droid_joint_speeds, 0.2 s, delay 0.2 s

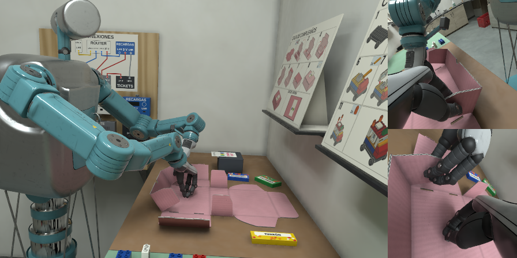R joints 67 21 -83 93 44 -58 31, 489 9 16, -4 -5 -100, 71 71 -6, 0, tips 13 46 123, 21 49 124, 4 49 124. L joints 48 24 -36 84 80 -94 -47, 445 116 57, -26 -1 -97, 1 100 -1, 0, tips 15 -41 124, 17 -52 124, 3 -53 126. Torso joints 291. Base. Camera 532 -1022 450, -2 98 -19, 100 3 4

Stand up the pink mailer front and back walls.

[0.00, 0.00, 0.00, 0.00, 0.00, 0.00, 0.00, 1.00, 0.000, 0.000, 0.000, 0.000, 0.000, 0.000, 0.000, 0.000, 0.000, 0.07, -0.09, -0.04, -0.31, -0.05, 0.06, -0.17, 1.00, -0.005, -0.001, 0.000, -0.001, -0.011, 0.006, 0.002, 0.001, -0.005, 0.000, 0.000, 0.000, 0.00]
